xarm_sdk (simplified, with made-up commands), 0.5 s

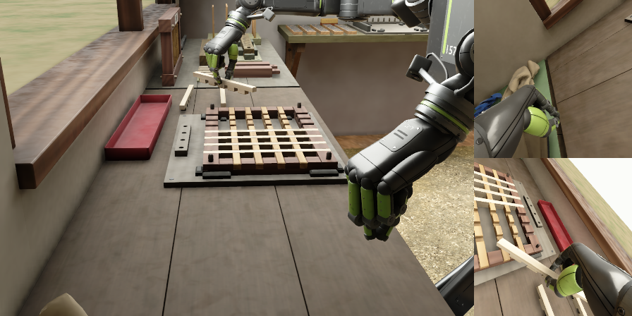R 465 -505 83, 0 -1 -100, 88 47 0, 2, tips 16 35 123, 16 59 124, 6 44 63, -10 43 56, -22 42 51. L 444 356 85, -1 -1 -100, -100 -1 1, 0, tips 14 -38 123, 19 -49 125, 6 -44 68, -10 -41 60, -21 -40 55. Base. Camera 706 836 378, -19 -91 -36, -98 20 -1
right.set_servo_cartesian([465.3, -505.2, 83.4, -179.7, 0.5, 117.9])
right.set_gripper_position(16)
right.move_thumb(15.6, 35.1, 123.1)
right.move_index(15.8, 59.5, 124.1)
right.move_middle(6.5, 44.5, 63.1)
right.move_ring(-10.0, 42.5, 55.8)
right.move_little(-21.7, 41.6, 51.0)
left.set_servo_cartesian([443.5, 356.1, 85.3, 179.3, -0.5, -89.6])
left.set_gripper_position(0)
left.move_thumb(13.6, -38.4, 123.2)
left.move_index(19.0, -49.1, 125.0)
left.move_middle(6.2, -43.8, 68.5)
left.move_ring(-9.9, -41.1, 60.3)
left.move_little(-21.4, -40.2, 54.7)
base.move(0.0, 0.0, 0.0)

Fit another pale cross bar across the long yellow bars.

right.set_servo_cartesian([448.4, -405.9, 83.4, -179.8, 0.1, 139.6])
right.set_gripper_position(0)
right.move_thumb(16.6, 43.7, 120.3)
right.move_index(17.1, 50.5, 121.0)
right.move_middle(6.4, 44.5, 63.0)
right.move_ring(-10.5, 42.1, 56.3)
right.move_little(-21.3, 41.6, 51.0)
left.set_servo_cartesian([443.4, 356.1, 85.4, 179.3, -0.6, -89.6])
left.move_thumb(14.6, -41.2, 122.3)
left.move_index(18.9, -51.8, 124.9)
left.move_middle(6.1, -43.8, 68.4)
left.move_ring(-10.0, -41.2, 60.3)
left.move_little(-21.0, -40.3, 54.5)
base.move(0.0, -0.1, 0.0)
